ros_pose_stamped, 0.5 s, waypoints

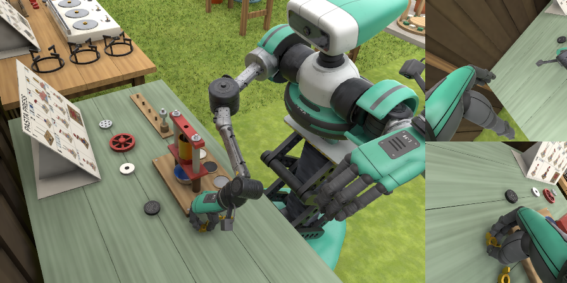R 556 95 778, 0 0 -100, 64 -77 0, 12, tips 15 31 124, 24 59 125, 6 58 125, -10 40 63, -21 39 57. L 459 398 1185, 0 0 -100, -95 30 0, 96, tips 15 12 123, 21 -106 124, 4 -106 125, -13 -107 122, -28 -104 102. Base. Camera 836 561 1592, -40 -63 -67, -86 51 3
right_pose: {position: {x: 0.5565, y: 0.0948, z: 0.7776}, orientation: {x: 0.940, y: 0.340, z: -0.001, w: 0.001}}
right_gripper: {position: 0.0123}
right_thumb: {thumb_x: 0.0149, thumb_y: 0.0314, thumb_z: 0.1244}
right_index: {index_x: 0.0238, index_y: 0.0592, index_z: 0.1253}
right_middle: {middle_x: 0.0064, middle_y: 0.0581, middle_z: 0.1249}
right_ring: {ring_x: -0.0095, ring_y: 0.0404, ring_z: 0.0633}
right_little: {little_x: -0.0206, little_y: 0.0390, little_z: 0.0572}
left_pose: {position: {x: 0.4589, y: 0.3980, z: 1.1851}, orientation: {x: 0.591, y: -0.807, z: 0.001, w: 0.001}}
left_gripper: {position: 0.0960}
left_thumb: {thumb_x: 0.0151, thumb_y: 0.0120, thumb_z: 0.1231}
left_index: {index_x: 0.0211, index_y: -0.1057, index_z: 0.1242}
left_middle: {middle_x: 0.0040, middle_y: -0.1062, middle_z: 0.1253}
left_ring: {ring_x: -0.0125, ring_y: -0.1069, ring_z: 0.1215}
left_little: {little_x: -0.0281, little_y: -0.1044, little_z: 0.1022}
base: {forward: 0.0000, left: 0.0000, turn_left: 0.000}

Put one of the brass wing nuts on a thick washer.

right_pose: {position: {x: 0.5567, y: 0.0908, z: 0.8609}, orientation: {x: 0.896, y: 0.444, z: 0.000, w: -0.003}}
right_gripper: {position: 0.0000}
right_thumb: {thumb_x: 0.0160, thumb_y: 0.0429, thumb_z: 0.1214}
right_index: {index_x: 0.0228, index_y: 0.0521, index_z: 0.1233}
right_middle: {middle_x: 0.0063, middle_y: 0.0527, middle_z: 0.1224}
right_ring: {ring_x: -0.0100, ring_y: 0.0403, ring_z: 0.0580}
right_little: {little_x: -0.0206, little_y: 0.0391, little_z: 0.0535}
left_pose: {position: {x: 0.4588, y: 0.3978, z: 1.1852}, orientation: {x: 0.591, y: -0.807, z: 0.001, w: 0.001}}
base: {forward: -0.0001, left: -0.0001, turn_left: 0.000}
